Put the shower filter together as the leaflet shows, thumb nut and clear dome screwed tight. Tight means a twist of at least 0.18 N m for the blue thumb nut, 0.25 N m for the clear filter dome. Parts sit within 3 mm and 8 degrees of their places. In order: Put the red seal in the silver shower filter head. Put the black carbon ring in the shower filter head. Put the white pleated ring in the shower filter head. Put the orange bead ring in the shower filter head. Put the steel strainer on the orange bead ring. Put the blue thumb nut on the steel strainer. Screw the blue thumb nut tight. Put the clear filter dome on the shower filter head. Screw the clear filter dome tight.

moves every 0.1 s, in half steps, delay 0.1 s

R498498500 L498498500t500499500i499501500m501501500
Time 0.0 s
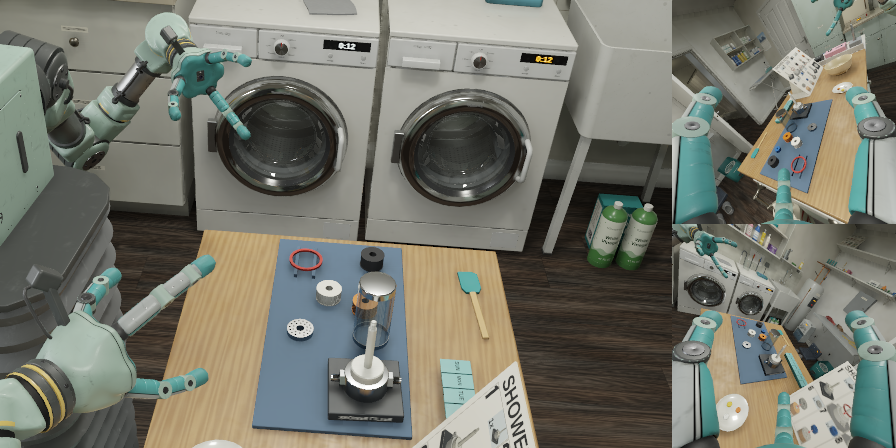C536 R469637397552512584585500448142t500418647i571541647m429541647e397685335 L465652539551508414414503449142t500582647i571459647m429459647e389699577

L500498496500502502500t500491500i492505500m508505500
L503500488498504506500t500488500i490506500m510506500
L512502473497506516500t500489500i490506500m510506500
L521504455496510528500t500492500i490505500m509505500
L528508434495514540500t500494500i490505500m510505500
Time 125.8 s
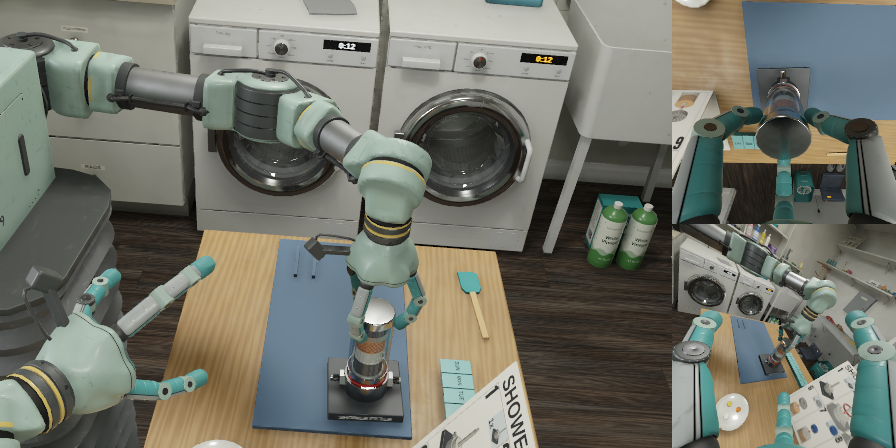C536 R469637396552512585585500448142t500418647i571541647m429541647e397686335 L528683447499600500451500587054t500534647i531482647m470482648e485632503

Lt500485494i480512492m521512491
L498500502500508500500t500478490i472517485m529517484
L498498502498544500500i473516486m528516486
L496496502498588500500
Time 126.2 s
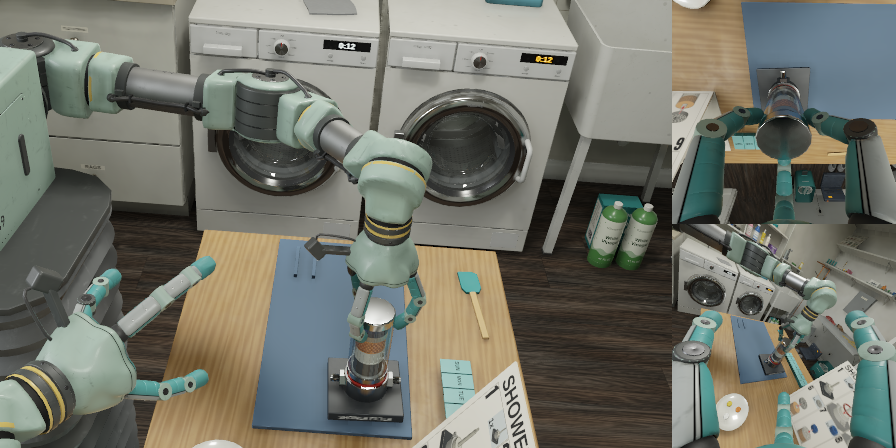C536 R469637396552512585585500448142t500418647i571541647m429541647e397686335 L528683447499600500456500590051t500533646i529483647m470484646e485632503

L496496502498620498500i474515487
L496496502500634498500m528514487
L496496502500638498500
L496496502500640500500
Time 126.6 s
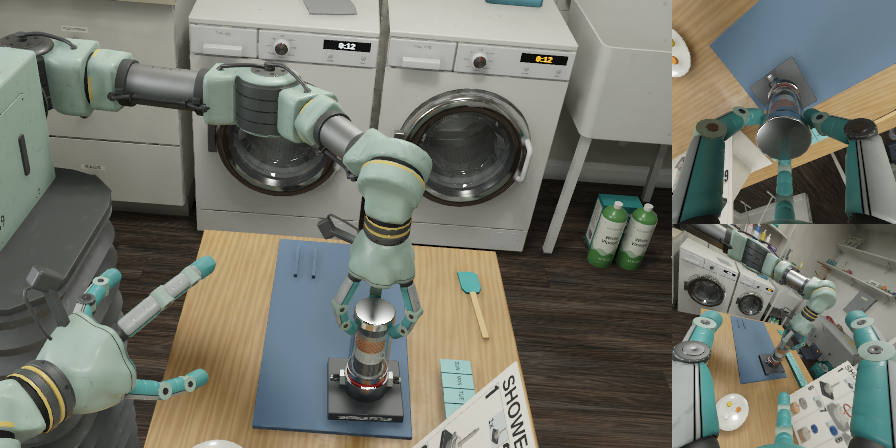C536 R469637397552512585585500448142t500418647i571541647m429541647e397686335 L528683447500600500525500597051t500533646i529483646m470484647e485629503

L496496502498640500500
L496496502498640500500
L496496502498640500500
L496496502498640500500e497490492
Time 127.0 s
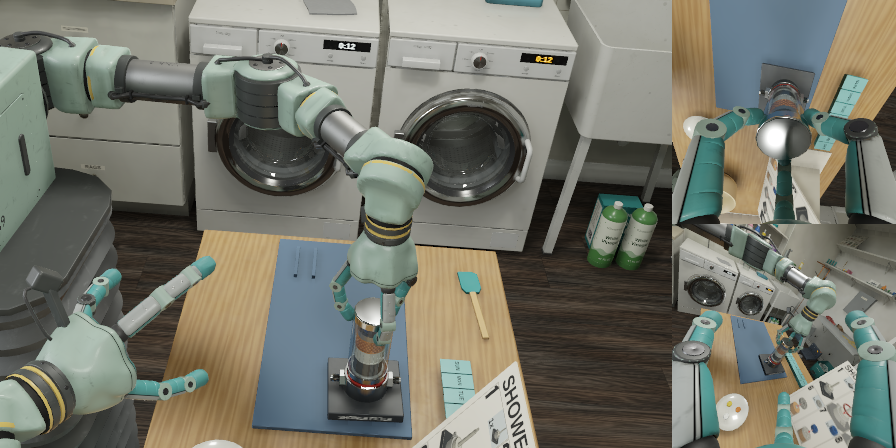C536 R469637396552512585585500448142t500418647i571541647m429541647e397686335 L528683447499600500587501549051t500533646i529483646m470484647e485626503

L496496502498640500500
L496496502498640498500
L496496502498640498500
L496496502498640498500
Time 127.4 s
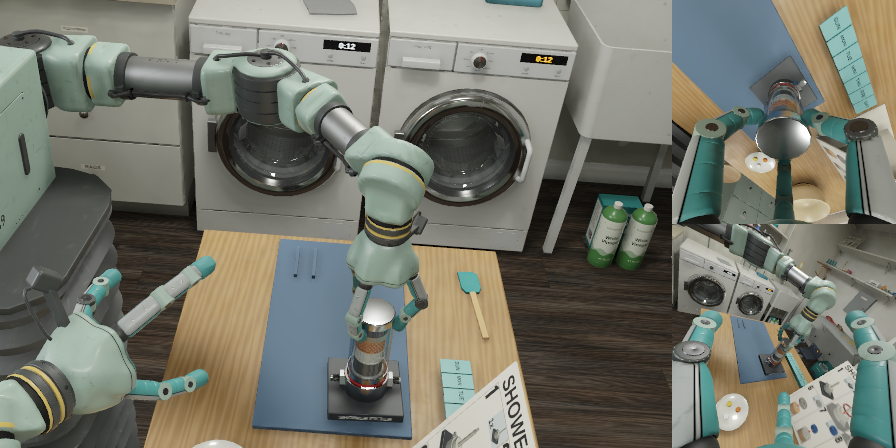C536 R469637396552512584585500448142t500418647i571541647m429541647e397686335 L528683447500600500596500472051t500533646i530483646m471483647e485624503

L496496502500640500500
L496496502500640500500
L496496504498640500500
L496496504498640500500
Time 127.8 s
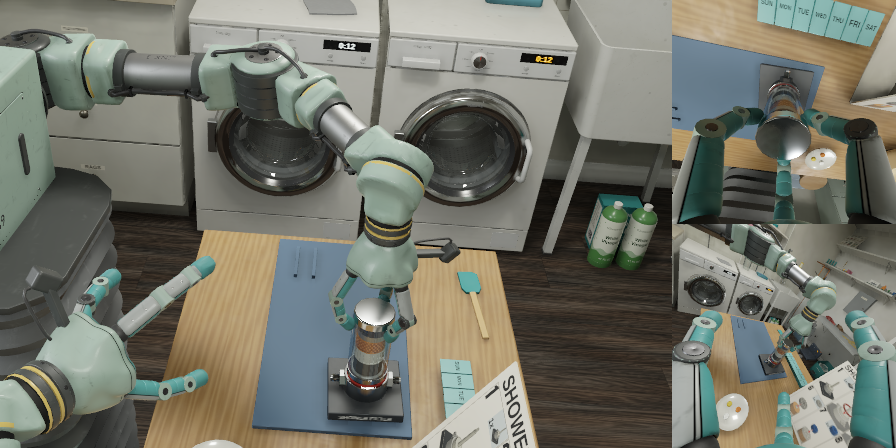C536 R469637396552512585585500448142t500418647i571541647m429541647e397686335 L528683447499600500547500411051t500533646i530483646m471483647e485621503

L496496504498640500500
L496496504498640498500e501500492
L496496504498640498500
L496496504498640498500
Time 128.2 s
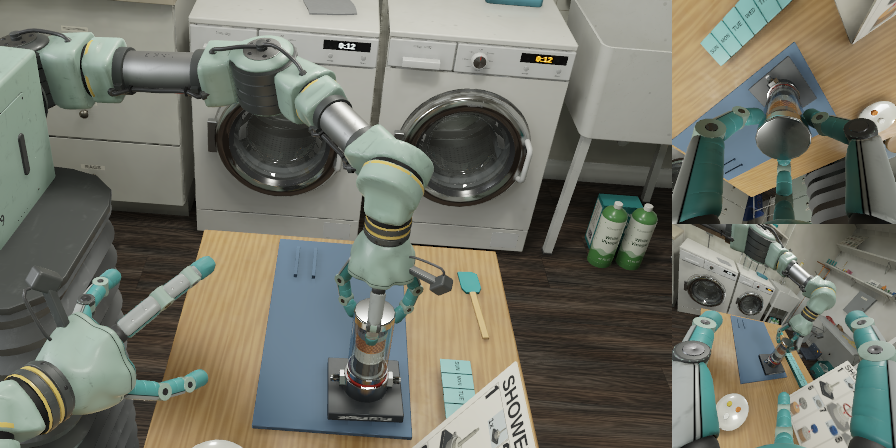C536 R469637396552512585585500448142t500418647i571541647m429541647e397685335 L528683447500600500469499405051t500533646i530483646m471483647e485620503

L496496504500640500500
L498496502500632500500
L498496502500594500500
L498496502500552500500
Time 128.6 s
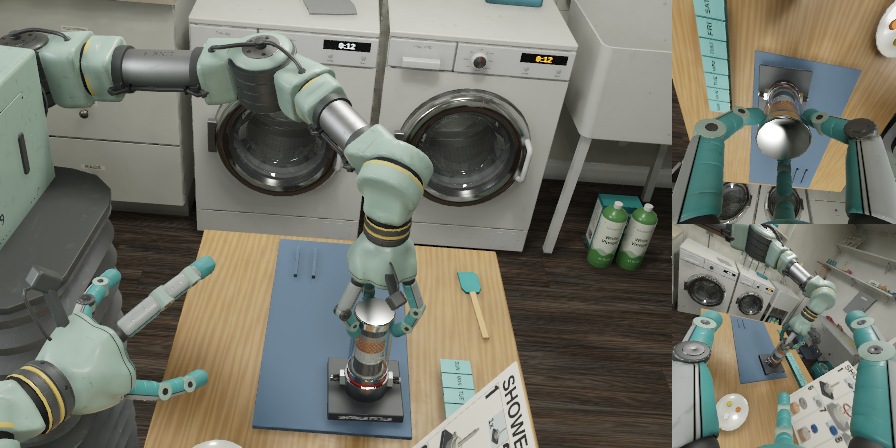C536 R469637396552512584585500448142t500418647i571541647m429541647e397685335 L528683447499600500413499450051t500533646i529483646m471483647e484618502

hold
hold
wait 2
Lt500489497i486508495m515507495
Lt500499500i499500500m501500500
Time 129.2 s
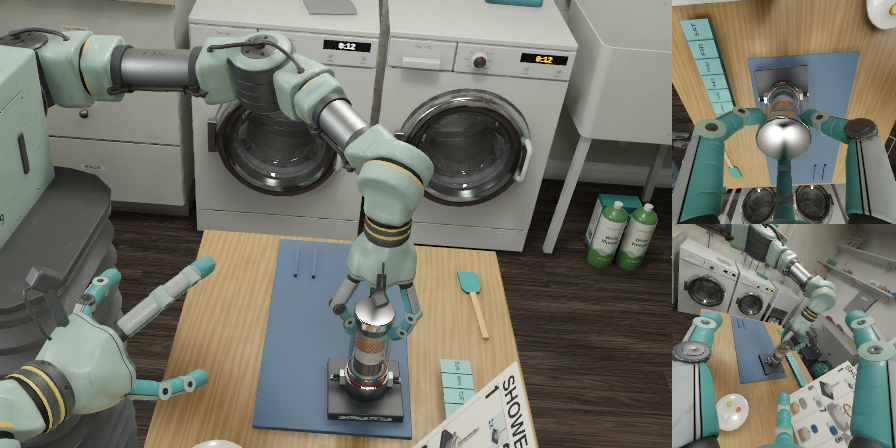C536 R469637396552512585585500448142t500418647i571541647m429541647e397685335 L528683447499600500409499458055t500535647i531482647m469483647e484618502

Lt500501500i501499500m499499500
Lt500502500i502499500m498499500
L496498504t500503500i503499500m498498500
Lt500505500i504498500m496497500
hold
Lm498499500
hold
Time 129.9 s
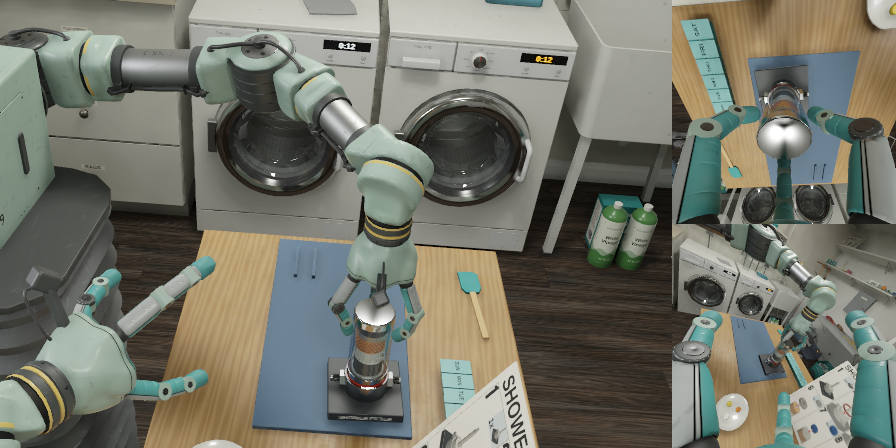C536 R469637396552512584585500448142t500418647i571541647m429541647e397685335 L528683447499600500409499458065t500540647i535480647m465480647e484618502

hold
L496498502498476500500
L496498502500434500500
L498496502500394500500
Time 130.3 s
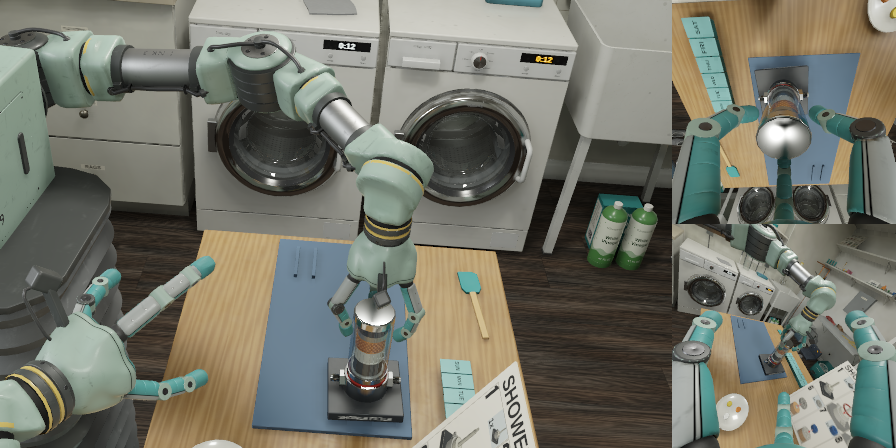C536 R469637396552512585585500448142t500418647i571541647m429541647e397685335 L528683447499600500415499447065t500540647i535480647m465480647e484618502

L496496502500372500500
L496496502500364500500
L496498504500360500500e504518496
L496498504500360500500
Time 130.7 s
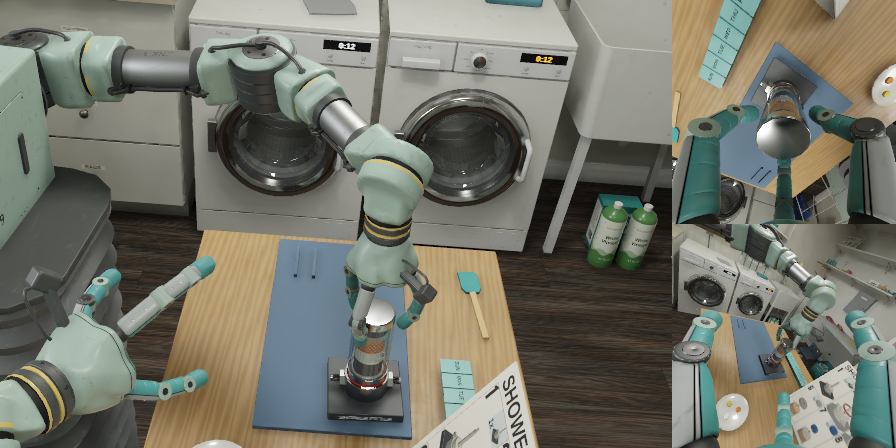C536 R469637396552512585585500448142t500418647i571541647m429541647e397685335 L528683447499600500474500403065t500540647i535480647m465480647e484620503

L498496504500360500500
L498496504500360500500
L496498504500360502500
L496498502500360502500
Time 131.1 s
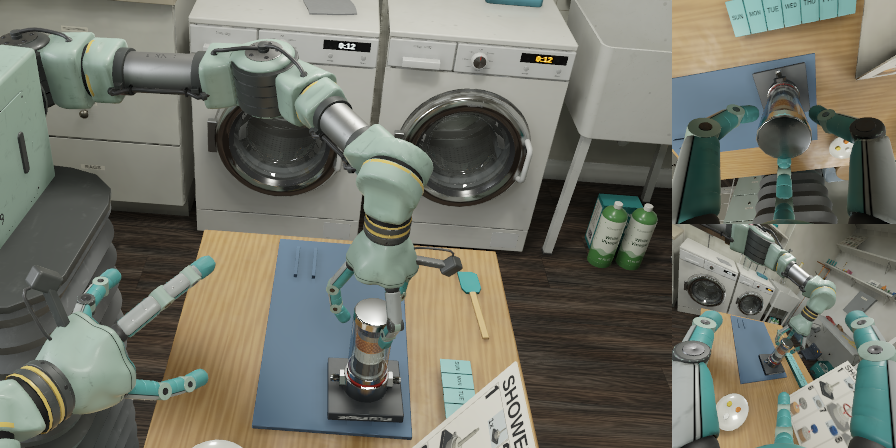C536 R469637396552512584585500448142t500418647i571541647m429541647e397685335 L528683447500600499551500414065t500540647i535480647m465480647e485622503

L496498502502360502500
L498496502502360500500
L496496502502360500500e499520492
L496496504500360500500
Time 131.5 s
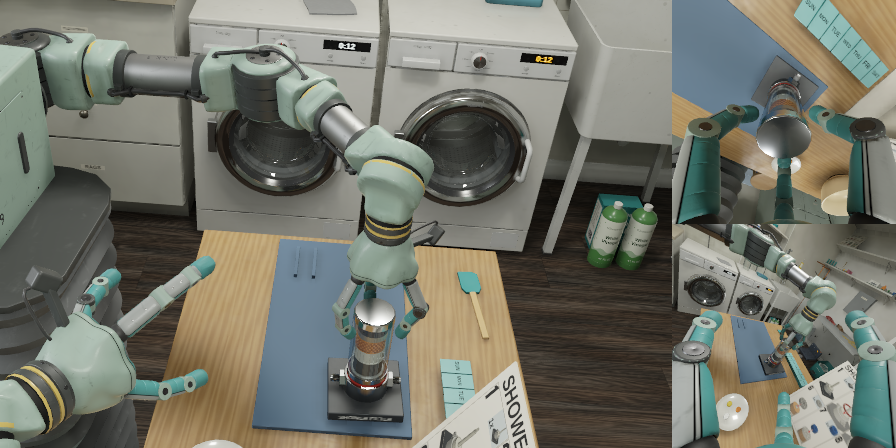C536 R469637396552512585585500448142t500418647i571541647m429541647e397685335 L528683447499600500597501477065t500540647i535480647m465480647e485623503

L496498504500360500500
L498496504500362500500
L498498502500362500500
L496498502500360502500
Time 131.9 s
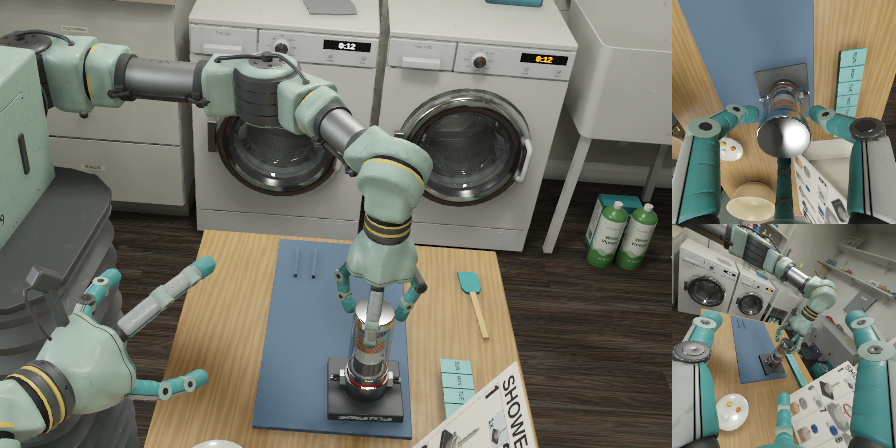C536 R469637397552512585585500448142t500418647i571541647m429541647e397685335 L528683447500600500585501553065t500540647i535480647m465480647e485626504

L496498502500360502500
L496496502502360502500
L498496502502360500500
L496498502502360500500e499524488
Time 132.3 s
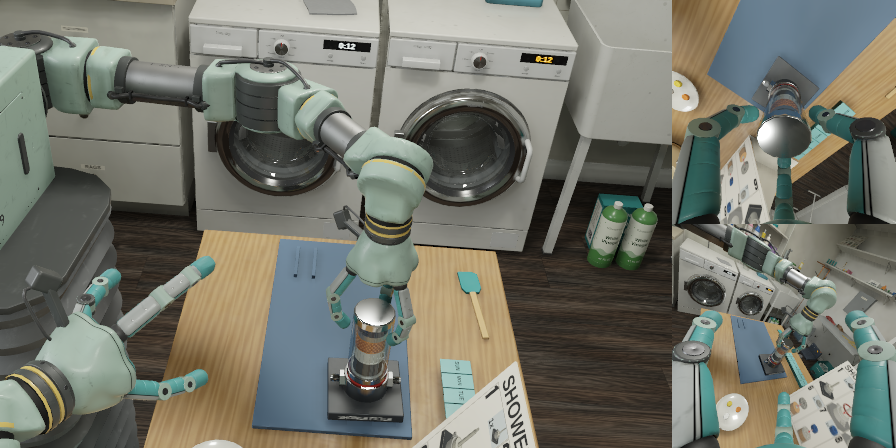C536 R469637396552512584585500448142t500418647i571541647m429541647e397685335 L528683447499600500520500598065t500540647i535480647m465480647e485629503

L496498502500360500500
L496498502500384500500
L498498504500428500500
L498496504500468500500
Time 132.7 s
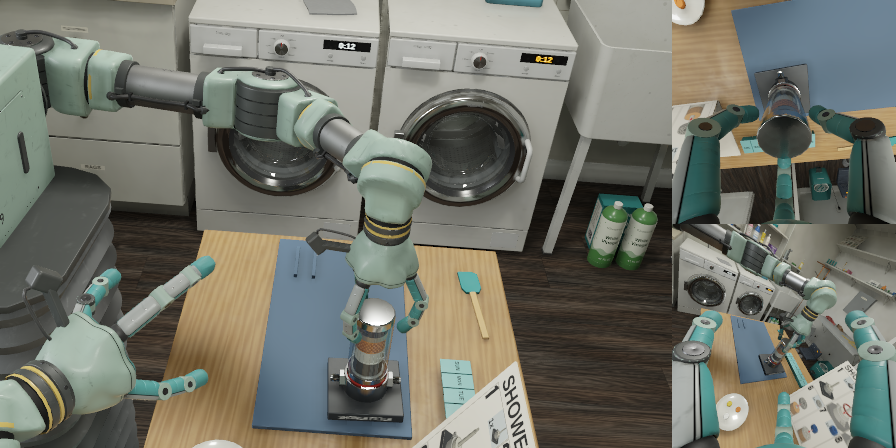C536 R469637396552512584585500448142t500418647i571541647m429541647e397685335 L528683447499600500454500589065t500540647i535480647m465480647e485632503

hold
L496498502t500491500i493504500m508504500
Lt500488500i490506500m511506500
Lt500488500i490506500m511506500
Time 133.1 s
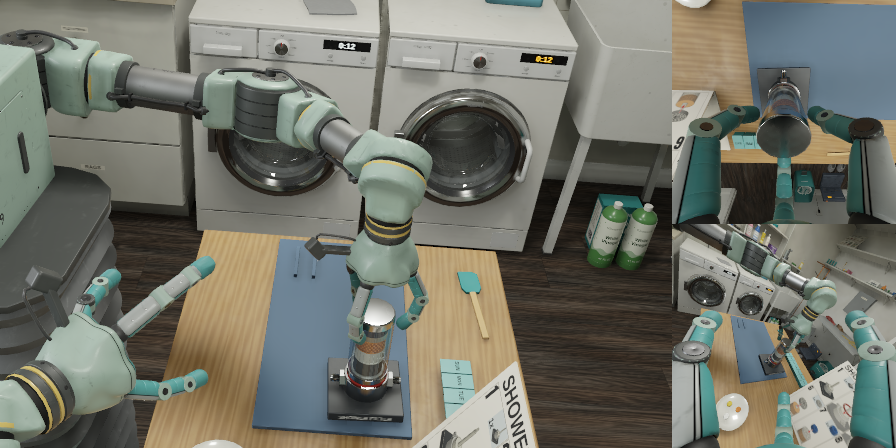C536 R469637396552512585585500448142t500418647i571541647m429541647e397685335 L528683447499600500451500587055t500535647i531482647m469482647e485632503

Lt500498499i498501500m502501499
Lt500490496i489507496m512507495
Lt500482493i479513491m522513490
Lt500476491i472517486m529517486
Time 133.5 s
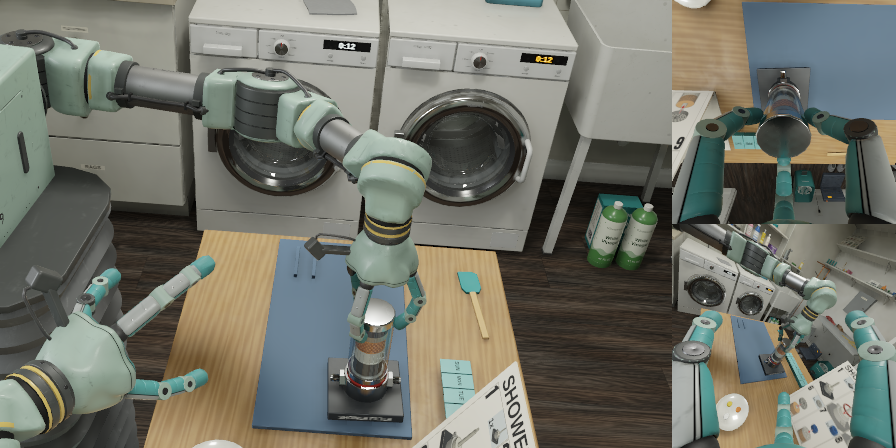C536 R469637396552512585585500448142t500418647i571541647m429541647e397685335 L528683447499600500451500587052t500534647i529483647m471483647e485632503

hold
L496496502500522500500t500477491
L496496502500564500500
L496496502498604498500
L496496502498626498500
